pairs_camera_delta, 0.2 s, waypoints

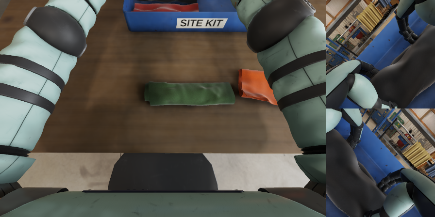R 64 -463 482, -5 21 98, -8 -97 21, 53, tips 13 6 104, 17 72 105, 4 72 105. L -60 -460 481, 5 22 98, -8 97 -21, 52, tips 13 -7 104, 18 -72 105, 4 -71 105. Base. Head 0 55. Camera 339, 0 -31 -95

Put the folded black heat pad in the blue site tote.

R: position x=+0 y=-1 z=+0 rotation rx=+0.0 ry=+0.0 rz=+0.0 grip=-1 thumb thumb_x=+0 thumb_y=+0 thumb_z=+0 index index_x=+0 index_y=+0 index_z=+0 middle middle_x=+0 middle_y=+0 middle_z=+0 | L: position x=-1 y=-1 z=+0 grip=-1 thumb thumb_x=+0 thumb_y=+0 thumb_z=+0 index index_x=+0 index_y=-1 index_z=+0 middle middle_x=+0 middle_y=+0 middle_z=-1 | base forward=+0 left=+0 turn_left=+0.0
